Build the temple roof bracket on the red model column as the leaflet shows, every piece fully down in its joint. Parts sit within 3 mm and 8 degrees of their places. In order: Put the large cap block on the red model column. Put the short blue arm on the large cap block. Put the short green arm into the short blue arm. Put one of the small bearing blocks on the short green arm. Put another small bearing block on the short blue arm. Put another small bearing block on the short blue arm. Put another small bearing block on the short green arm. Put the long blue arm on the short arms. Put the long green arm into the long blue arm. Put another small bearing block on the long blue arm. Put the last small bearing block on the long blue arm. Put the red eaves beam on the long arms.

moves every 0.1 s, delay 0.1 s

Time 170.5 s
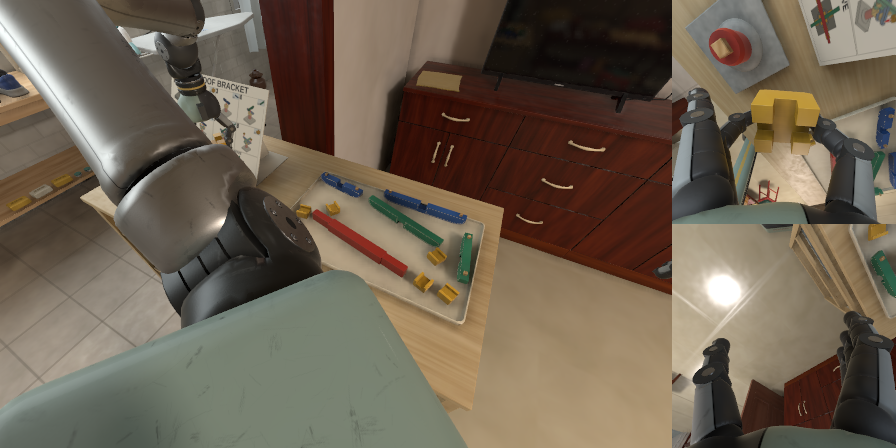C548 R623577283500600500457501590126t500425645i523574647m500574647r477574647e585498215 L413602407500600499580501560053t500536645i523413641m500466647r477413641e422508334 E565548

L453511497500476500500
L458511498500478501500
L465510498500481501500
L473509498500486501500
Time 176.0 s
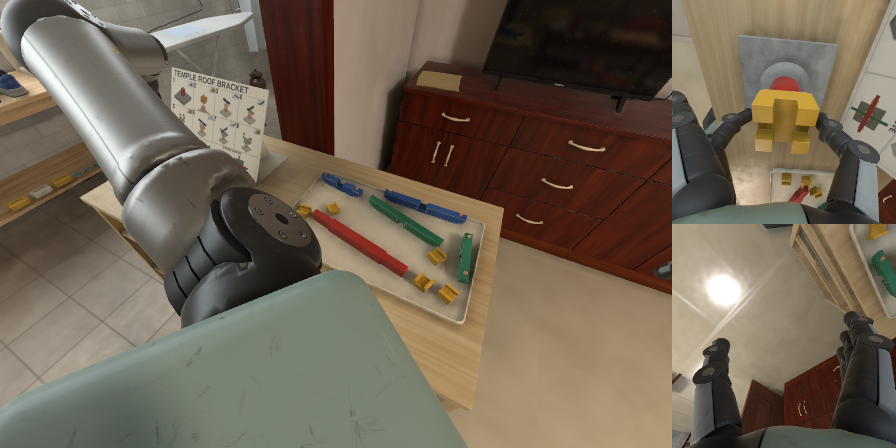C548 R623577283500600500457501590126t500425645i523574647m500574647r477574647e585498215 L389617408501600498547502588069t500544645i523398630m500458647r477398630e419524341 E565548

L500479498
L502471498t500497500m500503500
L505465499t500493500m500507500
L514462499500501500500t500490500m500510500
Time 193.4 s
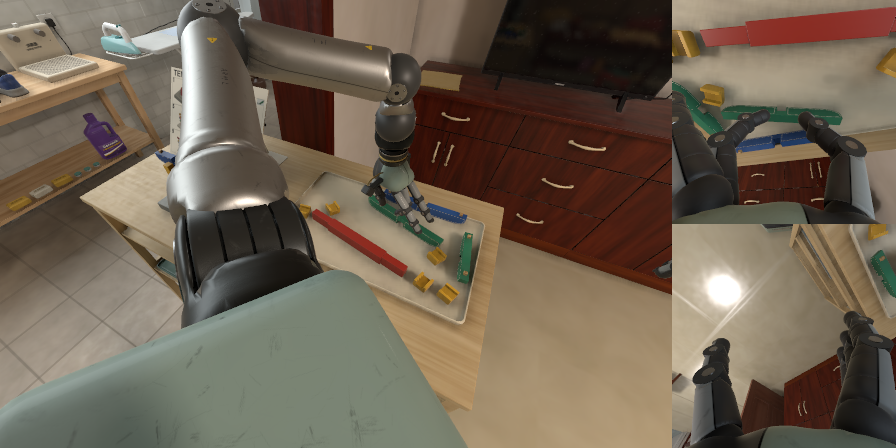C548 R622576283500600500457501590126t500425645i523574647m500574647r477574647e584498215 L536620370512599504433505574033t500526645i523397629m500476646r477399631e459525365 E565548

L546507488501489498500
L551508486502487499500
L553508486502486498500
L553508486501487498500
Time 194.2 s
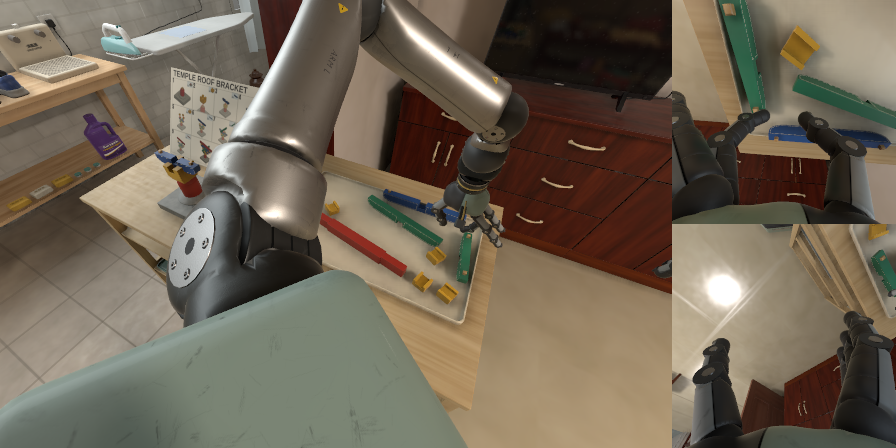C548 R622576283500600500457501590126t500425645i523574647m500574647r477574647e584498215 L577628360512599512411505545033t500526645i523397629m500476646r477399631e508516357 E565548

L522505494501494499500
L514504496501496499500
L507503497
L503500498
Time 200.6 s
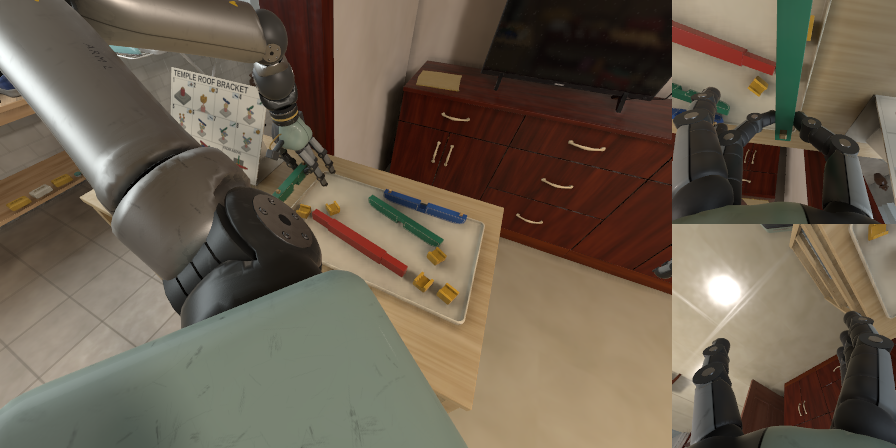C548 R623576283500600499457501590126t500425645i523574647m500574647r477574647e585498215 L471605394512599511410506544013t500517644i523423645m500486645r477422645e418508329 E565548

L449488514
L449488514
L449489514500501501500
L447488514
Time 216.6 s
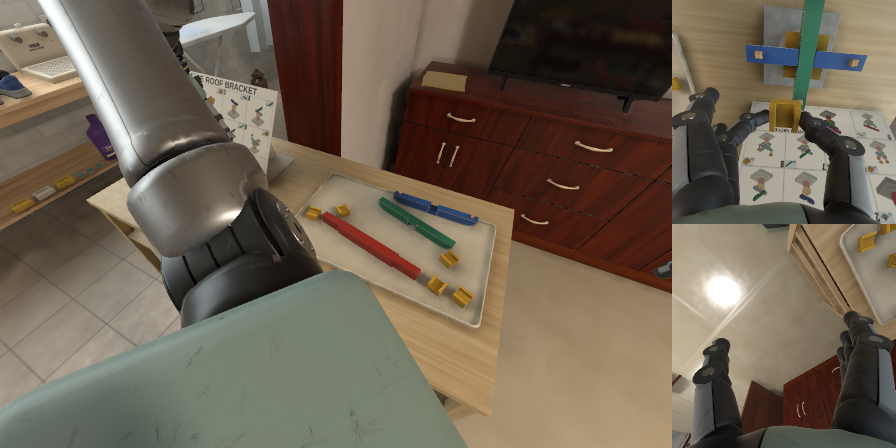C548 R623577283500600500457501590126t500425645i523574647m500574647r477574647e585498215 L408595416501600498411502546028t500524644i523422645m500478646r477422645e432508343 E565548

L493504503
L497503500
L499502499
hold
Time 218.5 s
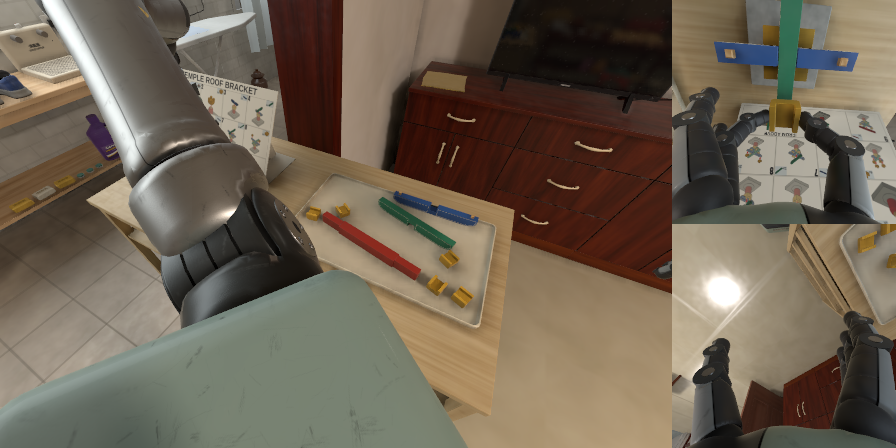C548 R623577283500600500457501590126t500425645i523574647m500574647r477574647e585498215 L403601419501600500412501547028t500524644i523422645m500478646r477422645e430513345 E565548

L500504499
L499503498
L499502497
L500501498
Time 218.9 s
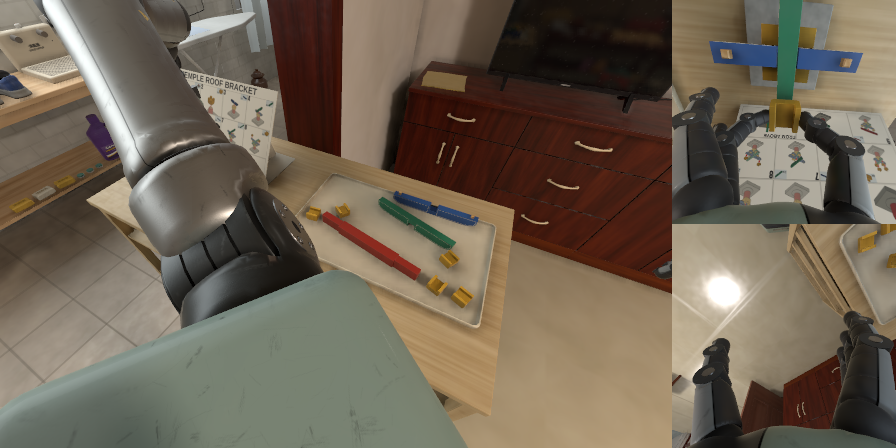C548 R623577283500600499457501590126t500425645i523574647m500574647r477574647e585498215 L403603419501600500412501547028t500524644i523422645m500478646r477422645e430513345 E565548

L500500498
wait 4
Lt500487496m500521492
Lt500496499m500507498
Lt500501500m500500501
Lm500499500
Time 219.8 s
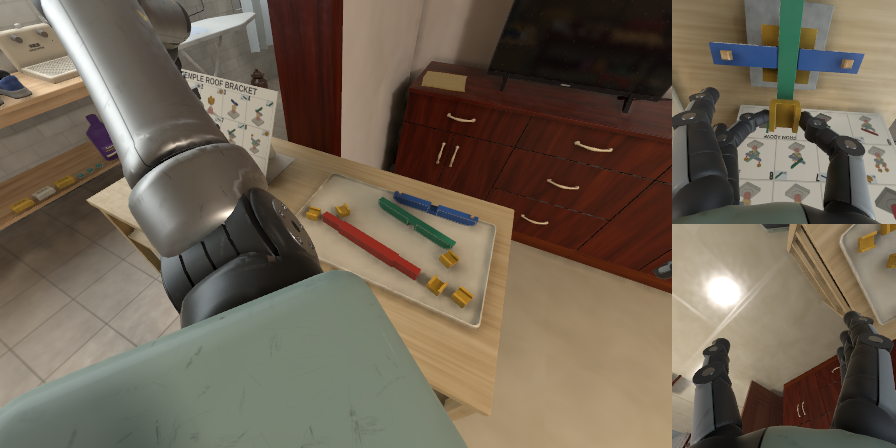C548 R623577283500600500457501590126t500425645i523574647m500574647r477574647e585498215 L403603419501600500412501547029t500524645i523422645m500478646r477422645e430513345 E565548

Lt500501500
Lm500500499
Lt500503500m500498500
Lt500507500i500492496m500493500r500492496
Lt500508500i500484491m500492500r500486492
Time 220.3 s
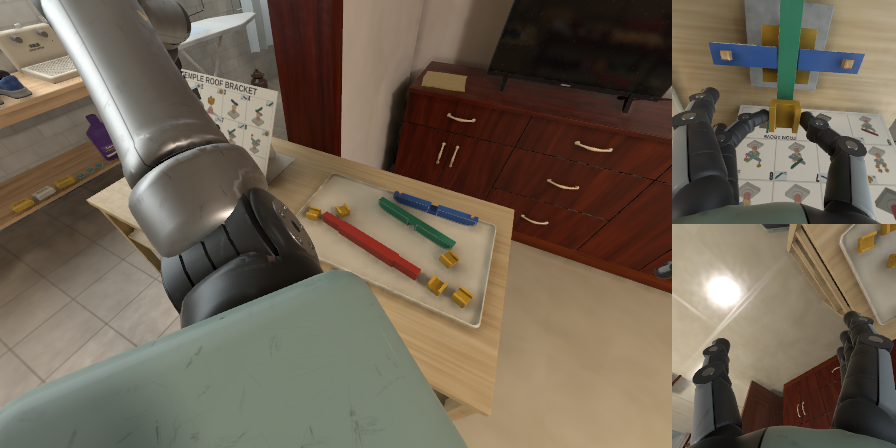C548 R623577283500600500457501590126t500425645i523574647m500574647r477574647e585498215 L403604419501600500412501547034t500527645i523422645m500475646r477422645e430514345 E565548

Lt500504500i500483490m500495500r500486492
Li500485490r500484490
Li500489492r500488492
Lr500490493
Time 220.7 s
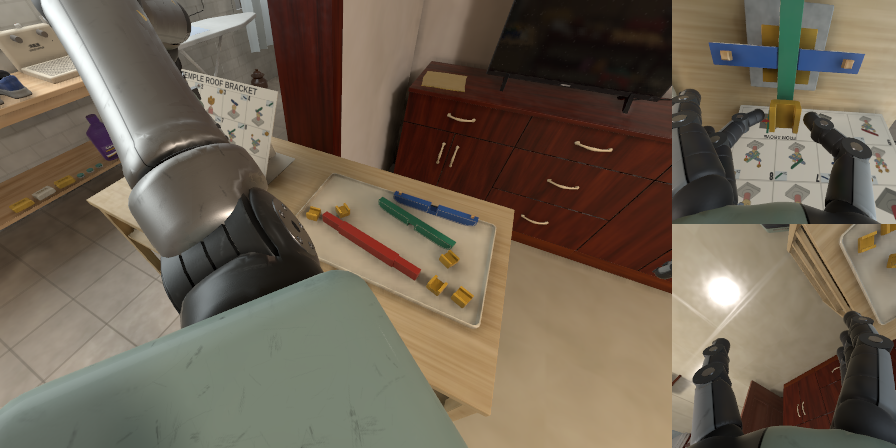C548 R623577283500600500457501590126t500425645i523574647m500574647r477574647e585498215 L403604419501600500412501547045t500532645i523405635m500469646r477408637e430514345 E565548

Li500496496
hold
Li500499499r500499499
L499498499i500496496
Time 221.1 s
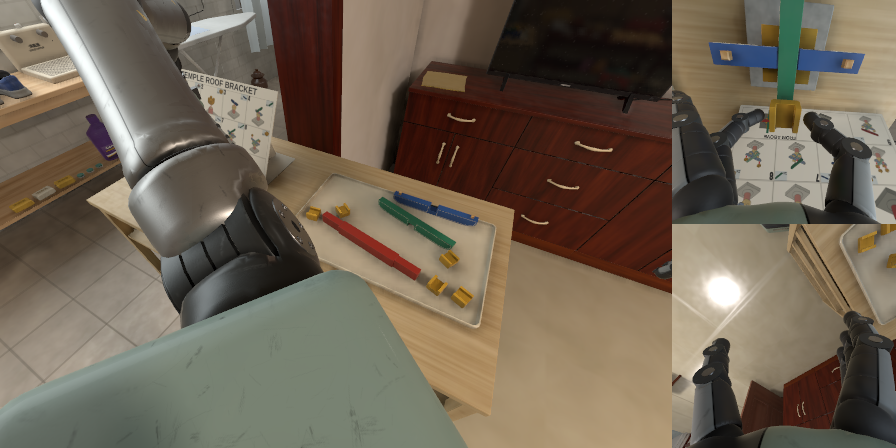C548 R623577283500600500457501590126t500425645i523574647m500574647r477574647e585498215 L403604419501600500412501547045t500532645i523401632m500469646r477399631e430513345 E565548

L499495499i500496496
L500491498i500496496
L502483497i500497498
L505478496500499500500t500501500i500498498m500499500
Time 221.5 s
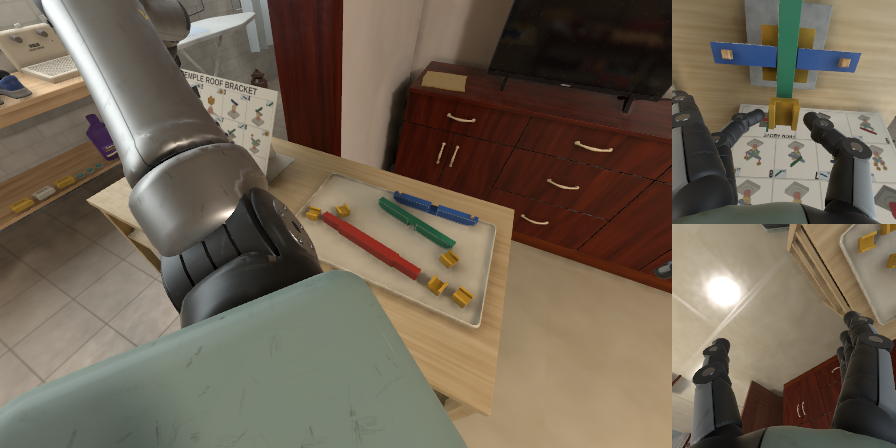C548 R623577283500600499457501590126t500425645i523574647m500574647r477574647e585498215 L403601418501600500412501547045t500532645i523400632m500469646r477399630e431512345 E565548

L511481493501497500500i500497497
L519488490500496500500
L529493487500495500500i500499499
L537498484500494500500
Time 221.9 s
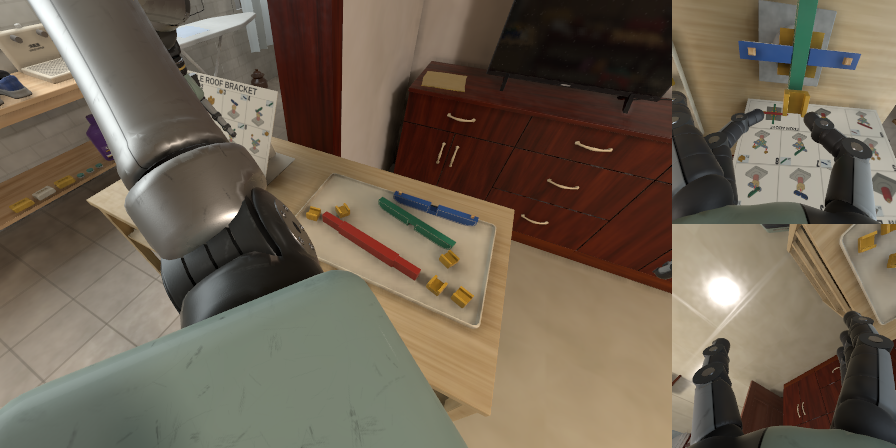C548 R623577283500600499457501590126t500425645i523574647m500574647r477574647e585498215 L410594416500600500410500543047t500533645i523397629m500469646r477399630e430506339 E565548

L544501480500492499500
L548504478500491499500
L550508478500492499500r500498498
L550511479499492499500
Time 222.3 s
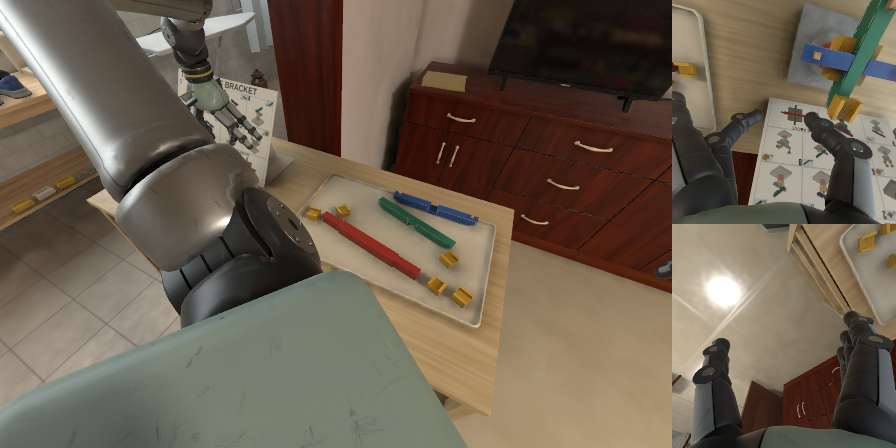C548 R623577283500600499457501590126t500425645i523574647m500574647r477574647e585498215 L427595409500600501406500533047t500533645i523398629m500469646r477399630e425503333 E565548

L549512479499491500500
L549512479500491500500
L549512478500492499500
L549512478500492499500
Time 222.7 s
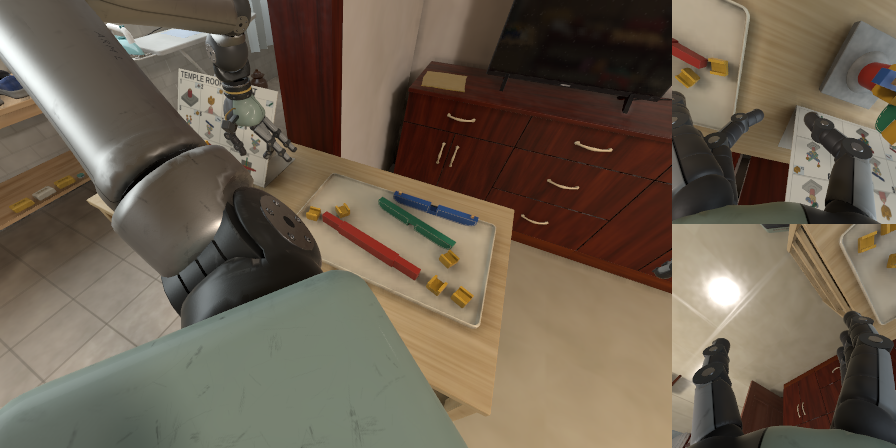C548 R623577283500600499457501590126t500425645i523574647m500574647r477574647e585498215 L451601399500600501402499519047t500533645i523398629m500469646r477399631e421507332 E565548

L549512479500492499500
L549511479500491499500
L549511479499491499500e515504518
L550512479499492500500e520503521
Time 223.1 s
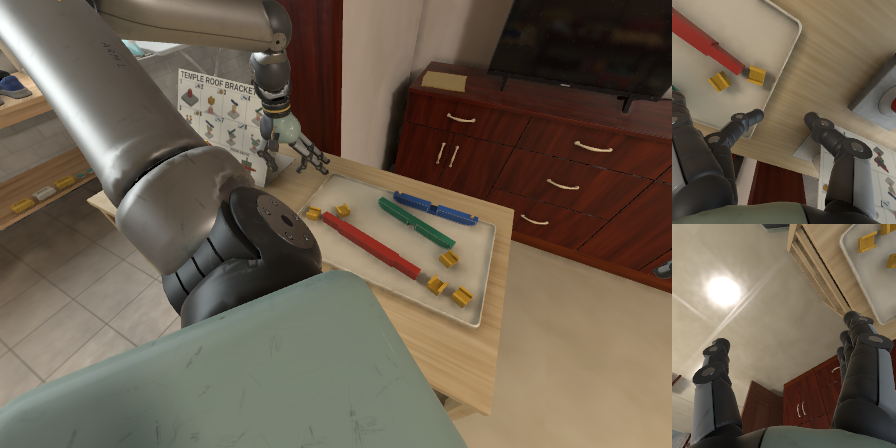C548 R623577283500600499457501590126t500425645i523574647m500574647r477574647e585498215 L473606390500600501400500506047t500533645i523398629m500469646r477399631e424511339 E565548

L550513478500492500500e520510524
L549512479500491499500e523508524
L548511479500491499500e527508525
L549511478500492499500e532508525
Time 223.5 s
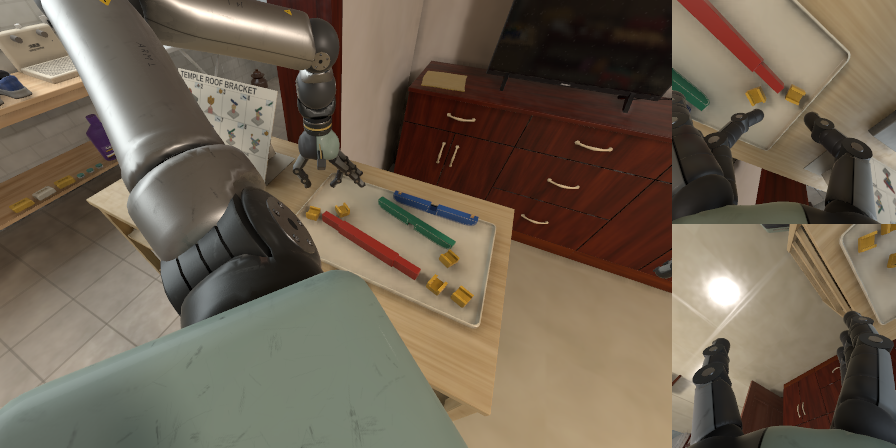C548 R622576283500600499457501590126t500425645i523574647m500574647r477574647e585498215 L495612381500600500400500493047t500533645i523398629m500469646r477399631e435514349 E565548

L550512478500492499500e534516527
L548512478500492500500e534525529
L542510481500492500500e533522524
L536508485500493499500e534505514
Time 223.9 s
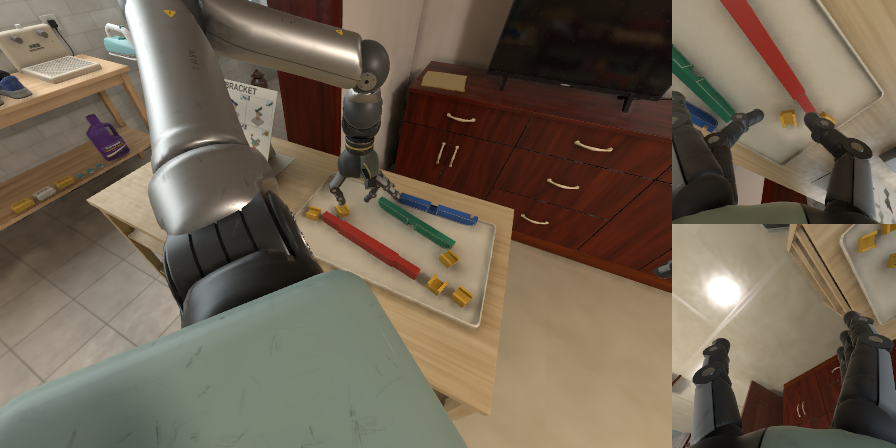C548 R622576283500600500457501590126t500425645i523574647m500574647r477574647e584498215 L516618372499600500402499481047t500533645i523398629m500469646r477399631e449522360 E565548

L535507485500494499500e538491508
L539508483500494499500e546486505
L544509481500493499500
L547511479500493499500
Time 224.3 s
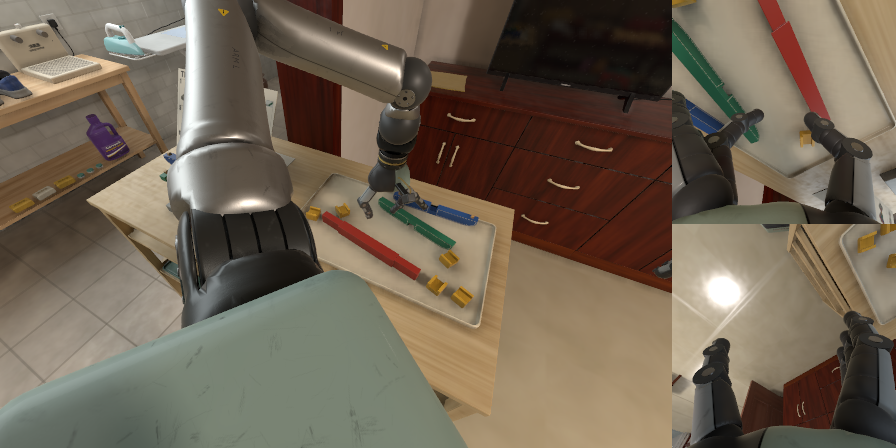C548 R622576283501600500457501590126t500425645i523574647m500574647r477574647e585498215 L532622365499600500405499470047t500533645i523398629m500469646r477399631e470516363 E565548

L549511479500493499500
L549511479500492499500
L547510479500492498500
L541509481500493498500
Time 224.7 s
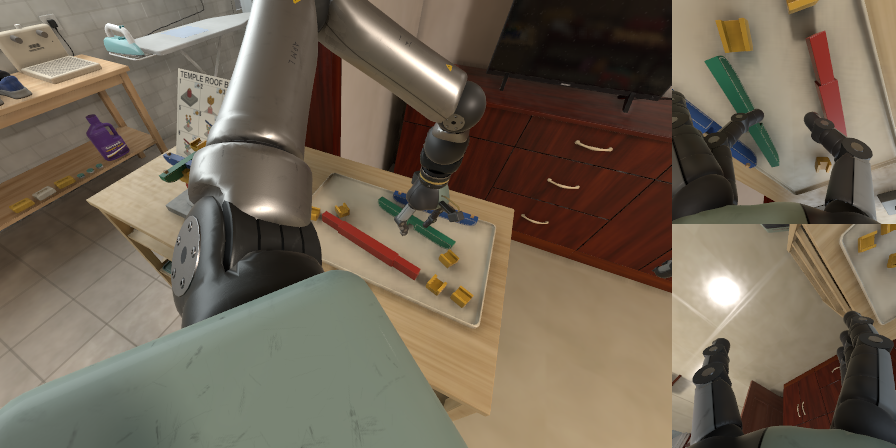C548 R622576283500600499457501590126t500425645i523574647m500574647r477574647e584498215 L553627356499600500409499459047t500533645i523398629m500469646r477399631e494514360 E565548

L535508484500494499500
L528506487500495499500
L522505490500496499500
L515503493
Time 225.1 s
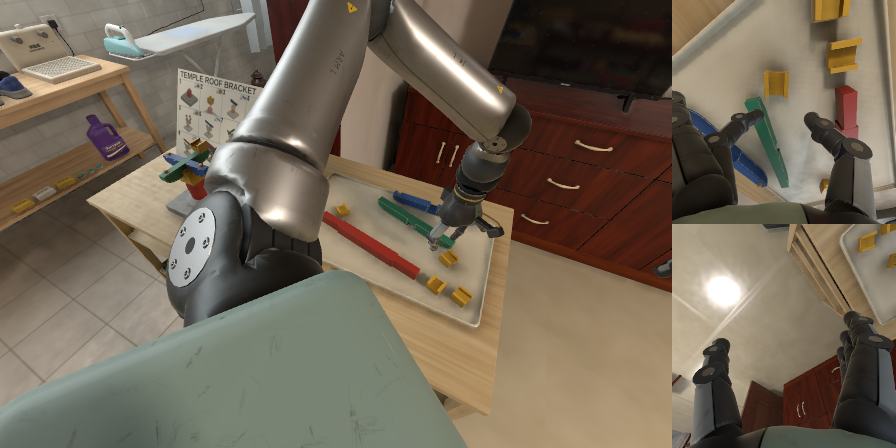C548 R622576283500600500457501590126t500425645i523574647m500574647r477574647e584498215 L568631350500600500413500451047t500533645i523398629m500469646r477399631e507515357 E565548

L509501495500499499500e509507500
Le503506502
hold
hold
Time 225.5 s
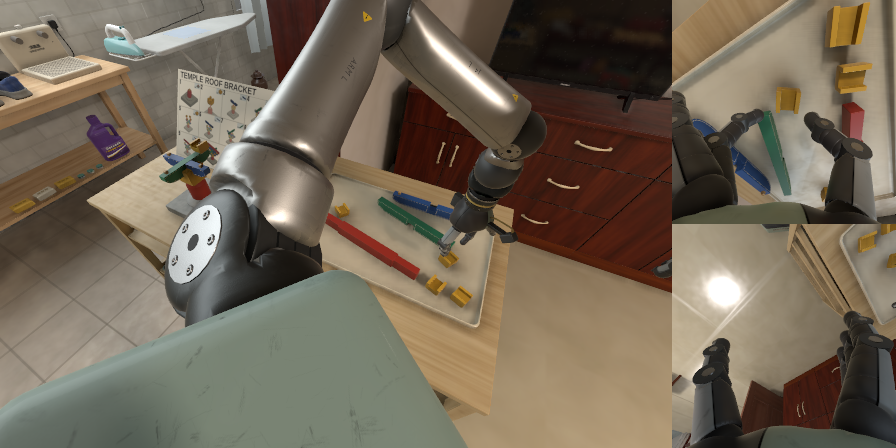C548 R622576283500600500457501590126t500425645i523574647m500574647r477574647e584498215 L571632349500600500414500449047t500533645i523398629m500469646r477399631e509517357 E565548

L500499499
hold
hold
hold
hold
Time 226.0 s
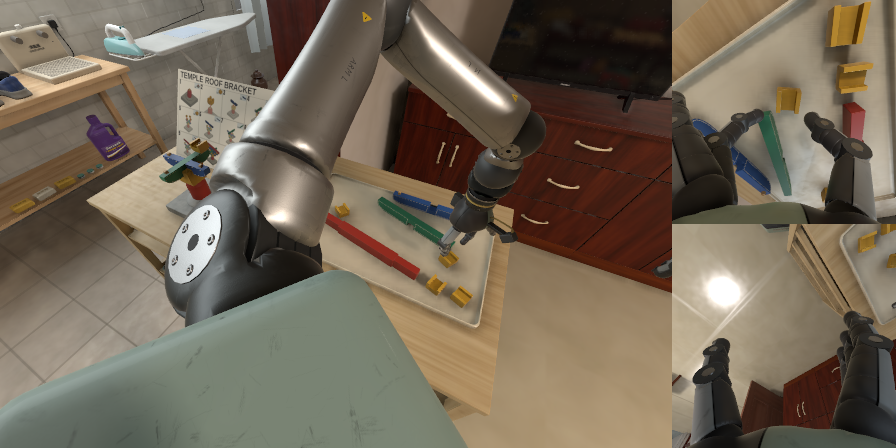C548 R622576283500600500457501590126t500425645i523574647m500574647r477574647e584498215 L571632349500600500414500450047t500533645i523398629m500469646r477399631e509517357 E565548

L499499499
hold
L499499499
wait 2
L499501499
L498504498
L498509497
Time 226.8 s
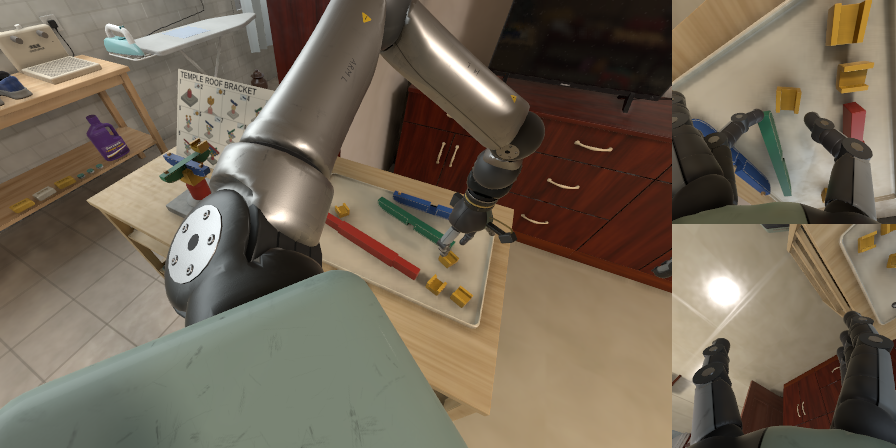C548 R622576283500600500457501590126t500425645i523574647m500574647r477574647e584498215 L571633349500600500414500450047t500533645i523398629m500469646r477399631e509517357 E565548

L498513497
L498515498
L499514498t500499500m500501500r500498498
L499511498t500495500m500505500
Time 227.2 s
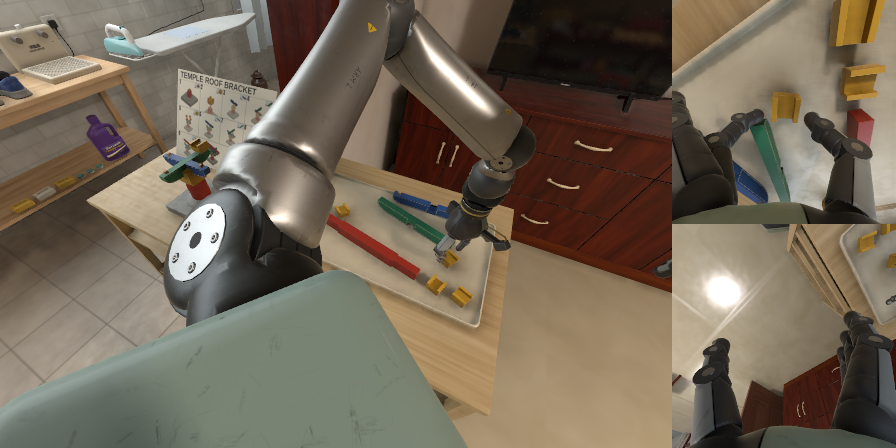C548 R622576283500600500457501590126t500425645i523574647m500574647r477574647e584498215 L571639348500600500414500449047t500533645i523398629m500469646r477399631e511520358 E565548

L499508499t500492500m500508500
L499506499r500498498
Lt500492498i500502502m500511497r500499499
L500500499t500499500i500499500m500500501r500498498
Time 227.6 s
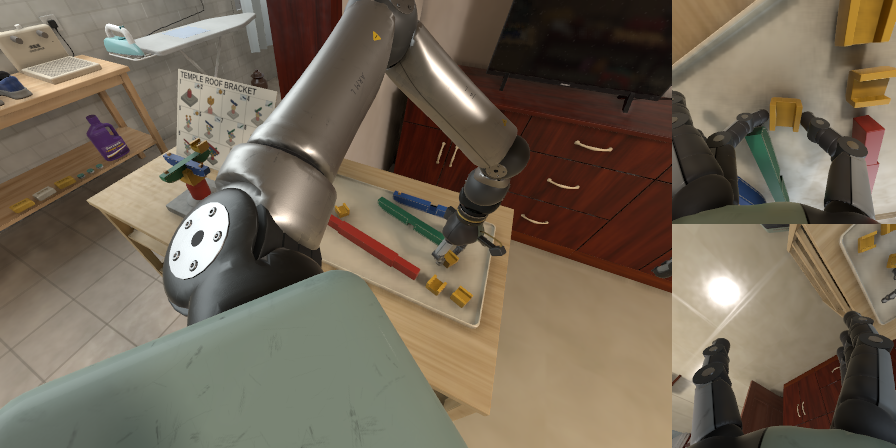C548 R622576283500600500457501590126t500425645i523574647m500574647r477574647e584498215 L570643348500600500414500449032t500526645i523398629m500476646r477400631e512523358 E565548

Lt500499500m500502500
Lt500487496i500503502m500519494r500499499
Lt500476491i500505505m500535483r500502502
Lt500471487i500507506m500541477r500505504
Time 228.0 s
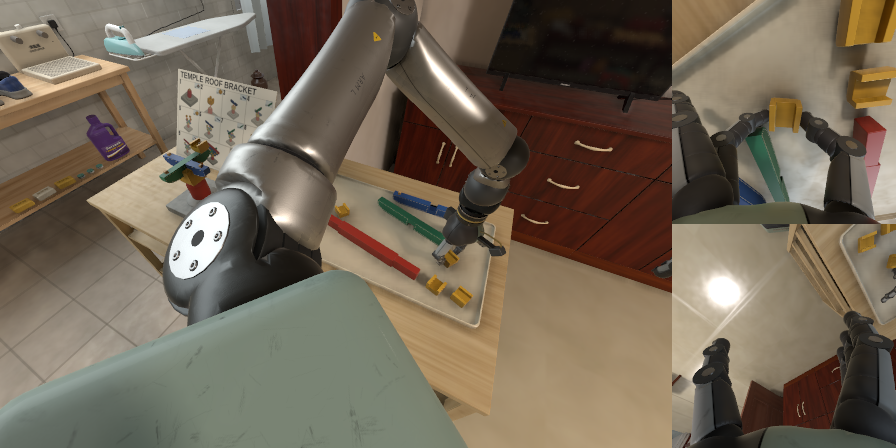C548 R622576283500600500457501590126t500425645i523574647m500574647r477574647e584498215 L571643348500600500414500450028t500524644i523402633m500479646r477401633e512523358 E565548

Lt500474489i500506505m500537480r500507505
Li500507505m500536482r500507505
Lt500476491m500535483r500506504
Lt500477491i500504503m500534484r500507504
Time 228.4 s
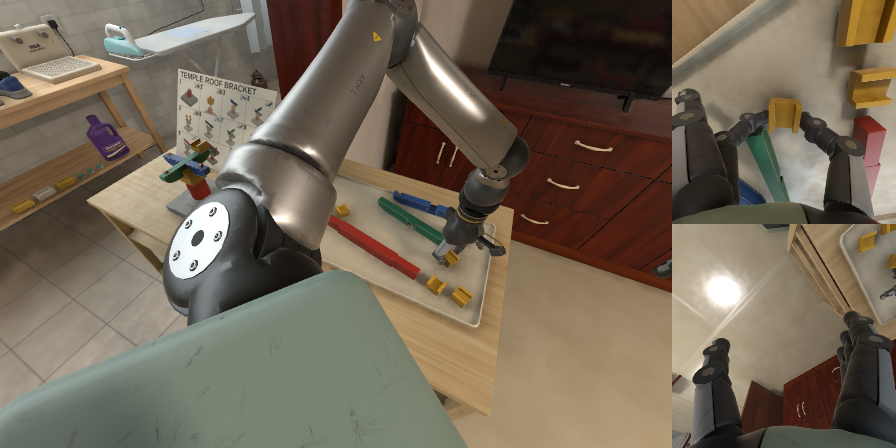C548 R622576283500600500457501590126t500425645i523574647m500574647r477574647e584498215 L571643348500600500414500449027t500524644i523408638m500479646r477408638e512523358 E565548

Lt500478491i500504503m500533484r500506504
Lt500478492i500504503m500533485r500506504
Lt500479492i500501501m500532485r500506503
Lr500502501
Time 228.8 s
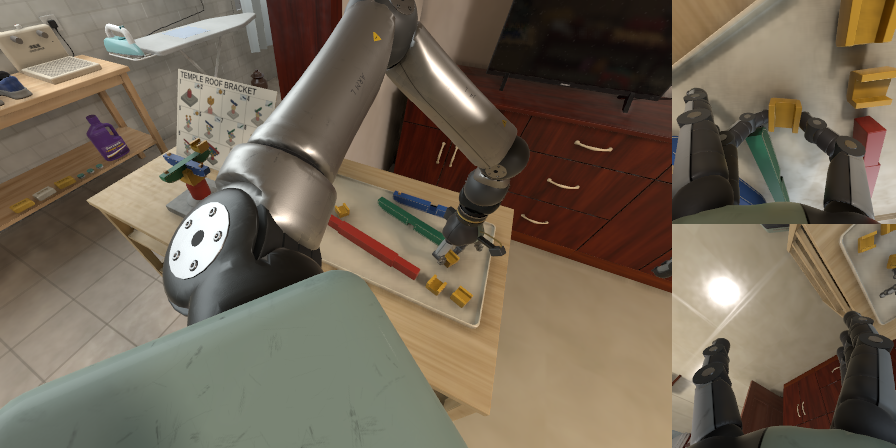C548 R622576283500600500457501590126t500425645i523574647m500574647r477574647e584498215 L571643348500600500414500449028t500524644i523412641m500478646r477416643e512523358 E565548

L499496498
L499491498t500480493m500531486r500502501
L499482499r500502501
L498475499
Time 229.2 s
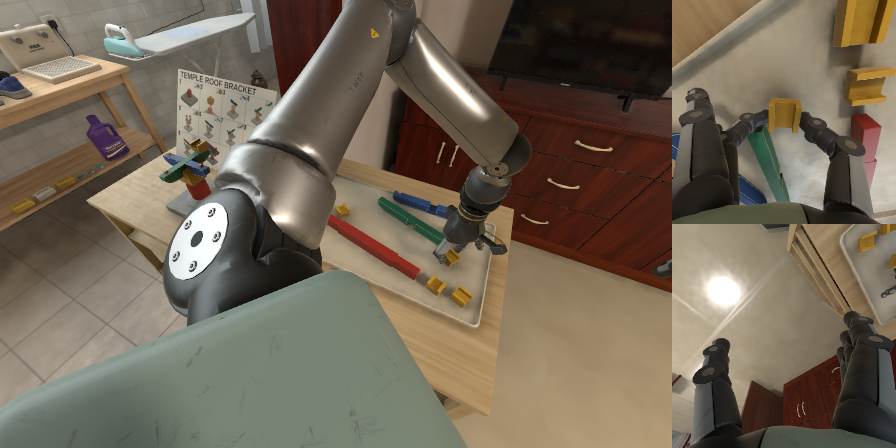C548 R622576283500600499457501590126t500425645i523574647m500574647r477574647e584498215 L570639348500600500414500450028t500524644i523412641m500478646r477418644e511521358 E565548

L495473500500499501500r500502500
L489475502500498501500
L479480505500498500500
L469485508500497500500m500530487r500502501
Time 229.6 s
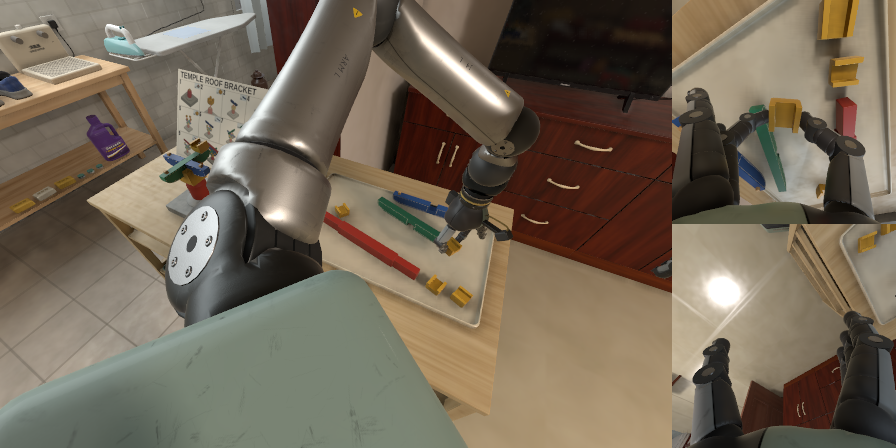C548 R622576283500600500457501590126t500425645i523574647m500574647r477574647e584498215 L567630349500600500415500448028t500524644i523412641m500478646r477421644e506516358 E565548

L460488512501496500500
L454488513501495500500
L450488514500495501500
L448487514500495501500
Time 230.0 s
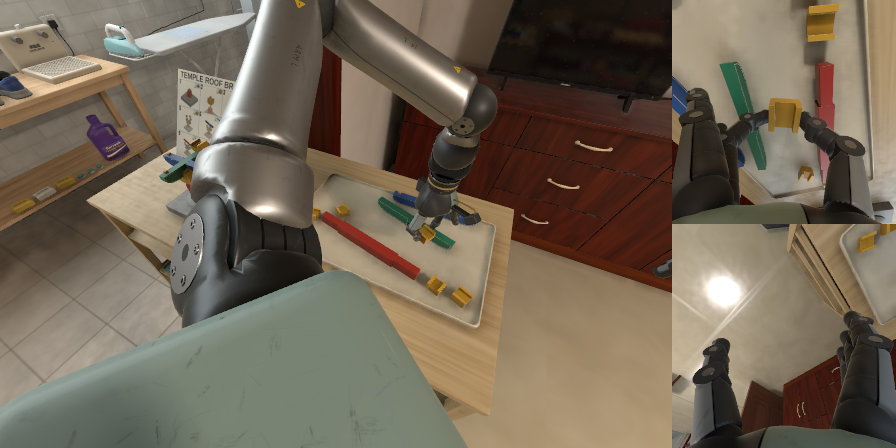C548 R622576283500600499457501590126t500425645i523574647m500574647r477574647e584498215 L549624355501600500418501443028t500524644i523412641m500478646r477422645e487515362 E565548

L449487514500494501500e441521506
L451488513500495501500
L462491510500496501500
L473493507
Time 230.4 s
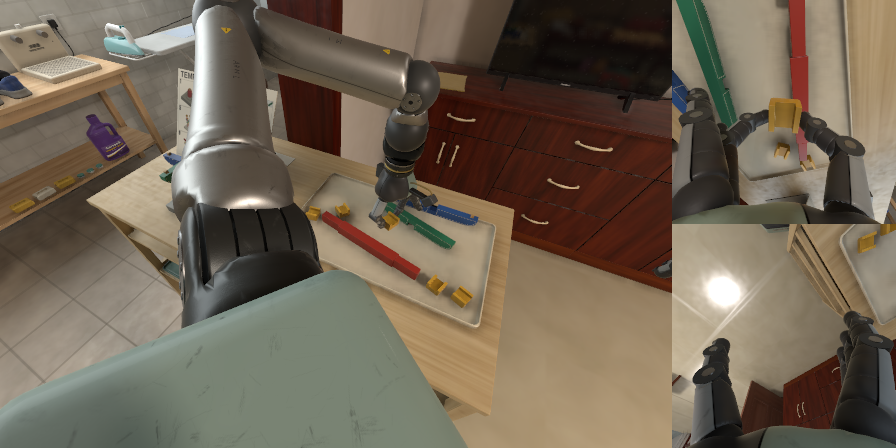C548 R622576283500600500457501590126t500425645i523574647m500574647r477574647e585498215 L528619361501600500423501436028t500524644i523412641m500478646r477422645e456529365 E565548

L479494505501498501500e481519499
L480494505501498501500e483506496
L478494506500498501500e483493492
L474493507500497501500e480480487
